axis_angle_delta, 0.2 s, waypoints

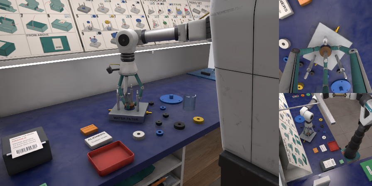R 615 -171 58, 0 0 -100, 67 -74 0, 41, tips 0 -27 199, 24 14 200, -23 14 199. Base. Camera -56 272 408, 75 -56 -35, -60 -80 -2

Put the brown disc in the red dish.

position: 0.0 0.0 0.1; gripper: 2.4; thumb: 0.0 1.1 -0.3; index: -1.6 -0.9 -0.5; middle: 1.5 -0.9 -0.5
base: 0.0 0.0 0.0
